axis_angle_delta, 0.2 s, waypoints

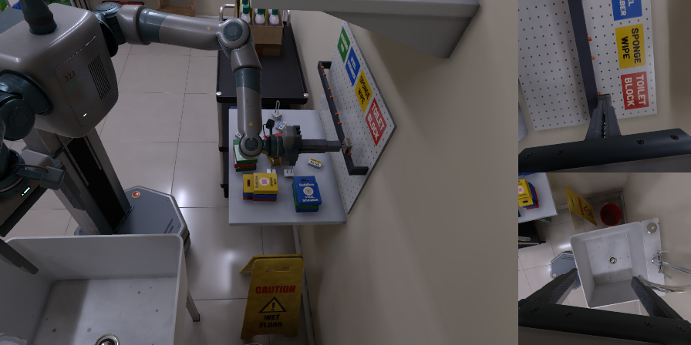R 387 -463 406, 0 0 -100, 0 -100 0, 128. L 880 79 285, 94 35 1, 0 -1 100, 3. Base. Camera 803 -638 974, -13 61 -78, 96 28 7

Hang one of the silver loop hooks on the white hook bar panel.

right position: 0.0 0.0 0.0
left position: 0.7 0.3 -0.6; rotation: -0.09 -0.89 -0.45 0.1; gripper: 0.0
base: 0.0 0.0 0.0
